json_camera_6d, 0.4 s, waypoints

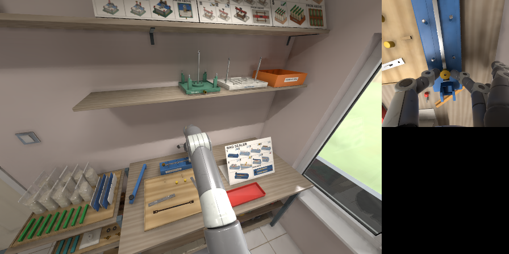R -9 264 1085, 0 85 53, -11 -53 84, 23, tips 0 -24 175, 30 110 168, 0 21 177, -30 110 168. Base. Camera 886, 0 -85 -53
{"arm": {"position": [-0.009, 0.264, 1.085], "rotation": [-0.994, 0.056, -0.097, -0.112, -0.530, 0.841], "gripper": 0.023, "thumb": [0.000, -0.024, 0.175], "index": [0.030, 0.110, 0.168], "middle": [0.000, 0.021, 0.177], "ring": [-0.030, 0.110, 0.168]}, "base": [0.000, 0.000, 0.000]}

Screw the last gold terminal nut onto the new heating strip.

{"arm": {"position": [-0.008, 0.264, 1.085], "rotation": [-0.635, 0.406, -0.657, -0.773, -0.340, 0.536], "gripper": 0.021, "thumb": [0.000, -0.023, 0.175], "index": [0.030, 0.110, 0.168], "middle": [0.000, 0.020, 0.177], "ring": [-0.030, 0.111, 0.168]}, "base": [0.000, 0.000, 0.000]}
